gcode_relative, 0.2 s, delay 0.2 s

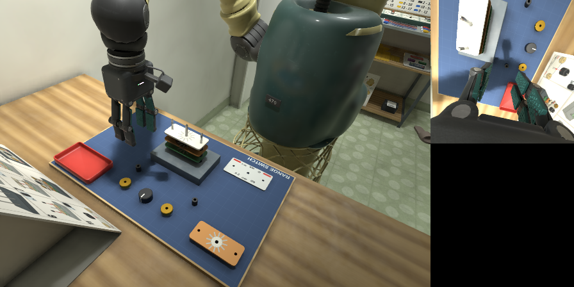R 696 -62 932, 1 0 -100, 98 20 1, 50. Camera 927 346 1291, -59 -47 -65, -68 73 10

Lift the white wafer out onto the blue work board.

G91 G1 X-34.6 Y22.0 Z5.5 A0.0 B0.0 C0.0 S57.7
